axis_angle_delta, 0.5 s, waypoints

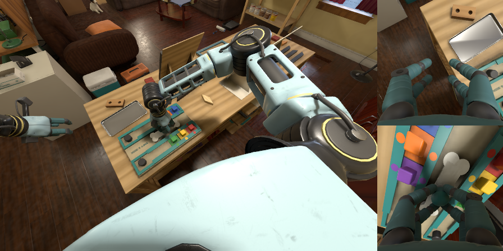R 415 -57 66, 0 1 -100, -79 -62 -1, 9, tips 19 -13 130, 19 12 130, -19 8 129, -19 -7 128. L 543 302 165, 40 -13 -90, -31 -95 0, 32, tips 19 24 131, 19 -23 131, -19 -24 131, -19 24 131. Base. Camera 112 -27 601, 42 -23 -88, -47 -88 0

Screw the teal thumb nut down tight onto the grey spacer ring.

right position: 0.1 -0.3 0.1; rotation: 0.00 0.00 -1.00 42.6; gripper: 0.0; thumb: 0.0 1.5 -0.7; index: 0.0 -2.2 -1.1; middle: 0.0 -1.3 -0.6; ring: 0.0 1.6 -0.8
left position: 0.0 -0.1 0.0; rotation: 0.99 0.03 -0.11 0.1; gripper: 3.2; thumb: 0.0 0.0 0.0; index: 0.0 0.0 0.0; middle: 0.0 -0.1 0.0; ring: 0.0 0.1 0.0
base: 0.0 0.0 0.0
